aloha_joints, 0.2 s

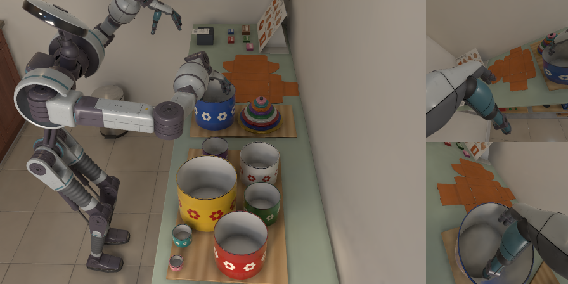R joints 105 8 -89 93 60 -70 51, 666 268 159, -8 -7 -99, 79 61 -10, 119, tips 21 -18 150, 30 133 152, 6 134 152. L joints 1 65 64 135 71 -109 37, 404 555 371, 0 0 -100, -92 -38 0, 119, tips 21 14 152, 30 -130 154, 6 -130 154. Torso joints 493. Base. Camera 796 -1473 1373, -6 75 -66, 100 6 -2
[0.016, 1.137, 1.113, 2.349, 1.238, -1.896, 0.642, 1.00, 0.021, 0.014, 0.152, 0.030, -0.130, 0.154, 0.006, -0.130, 0.154, 1.834, 0.136, -1.546, 1.620, 1.049, -1.228, 0.890, 1.00, 0.021, -0.018, 0.150, 0.030, 0.133, 0.152, 0.006, 0.134, 0.152, 0.493, 0.000, 0.000, 0.000]

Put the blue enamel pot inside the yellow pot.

[0.015, 1.137, 1.112, 2.350, 1.237, -1.896, 0.642, 1.00, 0.021, 0.014, 0.152, 0.030, -0.130, 0.154, 0.006, -0.130, 0.154, 1.819, 0.136, -1.555, 1.618, 1.033, -1.221, 0.893, 1.00, 0.021, -0.018, 0.150, 0.030, 0.133, 0.152, 0.006, 0.134, 0.152, 0.493, 0.000, 0.000, 0.000]
